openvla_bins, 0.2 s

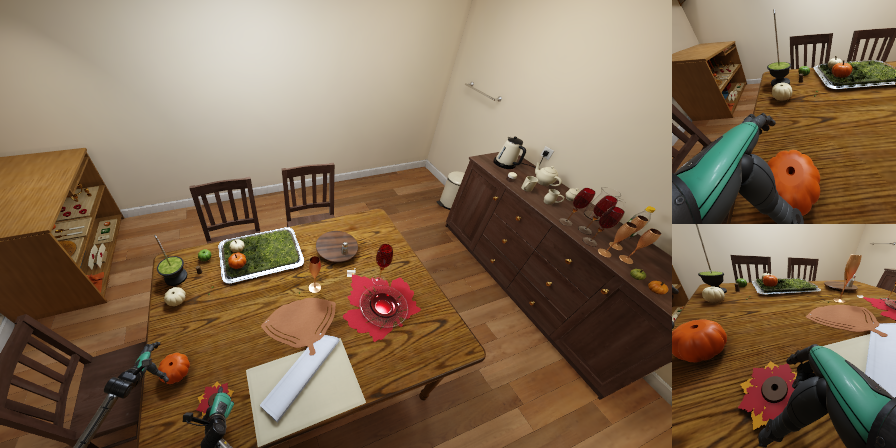R -481 701 1187, -54 46 70, 31 -66 68, 72, tips 15 -12 123, 15 105 124, 6 44 75, -10 40 66, -21 39 60. L -695 560 1236, 40 43 81, 56 58 -59, 96, tips 15 36 106, 21 -130 107, 4 -130 108, -13 -131 104, -30 -123 86. Base. Camera 1414, 5 -73 -68

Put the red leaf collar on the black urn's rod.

128 129 129 127 129 127 190 128 128 128 128 128 128 128 128 128 128 128 128 128 128 128 128 128 129 128 128 128 255 128 128 128 128 128 128 128 128 128 128 128 128 128 128 128 128 128 128
